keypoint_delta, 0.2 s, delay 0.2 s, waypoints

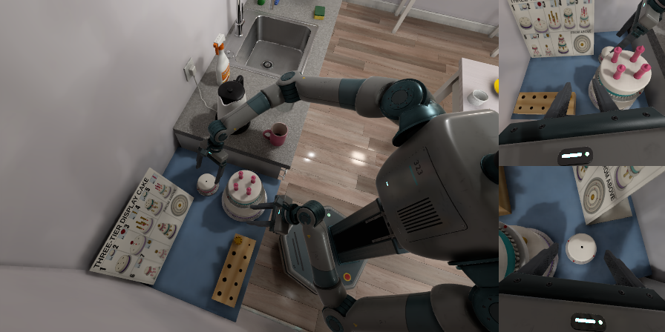R -175 1065 453, -27 91 -33, -77 0 64, 110. L 31 937 224, -68 71 15, 21 -1 98, 50. Base. Camera 1196, 2 91 42, 100 -2 0

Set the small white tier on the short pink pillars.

R499522499500501501500499501 L495579453487503472511502469 B500501500
